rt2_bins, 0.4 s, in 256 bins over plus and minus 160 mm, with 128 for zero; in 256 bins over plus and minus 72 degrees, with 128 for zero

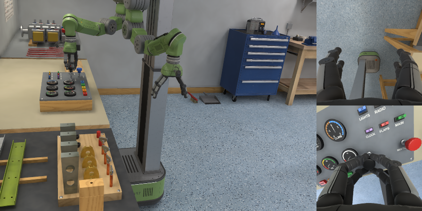R 416 97 141, -1 0 -100, -32 -95 0, 1, tips 20 -8 145, 18 9 146, -18 7 145, -18 -9 146. L 4 633 168, 0 0 -100, 100 -3 0, 126, tips 18 74 147, 18 -74 147, -18 -74 147, -18 74 147. Base. Camera 486 1888 647, -30 -88 -37, -95 29 9

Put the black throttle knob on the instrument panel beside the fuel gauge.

0 128 127 126 128 127 128 255 128 128 128 128 128 128 128 128 128 128 128 128 128 128 128 128 128 128 0 128 128 128 128 128 128 128 128 128 128 128 128 128 128 128
